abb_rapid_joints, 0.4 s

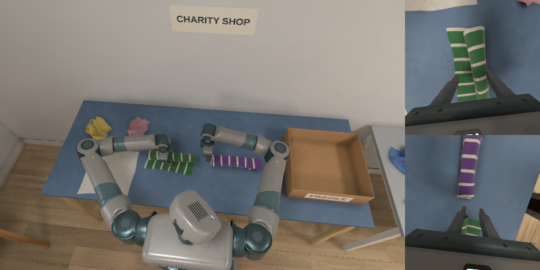R joints 81 19 -83 103 83 -96 -7, 560 -21 958, 0 0 -100, -100 0 0, 40. L joints 86 46 -101 118 73 -77 -15, 559 220 892, 14 0 -99, 99 0 14, 83. Torso joints 732. Base. Camera -100 -79 2245, 53 7 -85, 11 -99 -2
T_ROB_R: MoveAbsJ [81.5,19.3,-83.1,103.3,82.5,-95.6,-7.0], vmax, fine, tool0;
T_ROB_R: g_MoveTo 40.1;
T_ROB_L: MoveAbsJ [85.8,46.0,-100.7,117.7,72.6,-76.9,-15.2], vmax, fine, tool0;
T_ROB_L: g_MoveTo 83.3;
Set_torso [732.1];
Set_base [0.0,0.0,0.0];

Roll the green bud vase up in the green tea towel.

T_ROB_L: MoveAbsJ [87.0,42.2,-99.5,105.6,83.8,-78.9,-25.6], vmax, fine, tool0;
T_ROB_L: g_MoveTo 80.3;
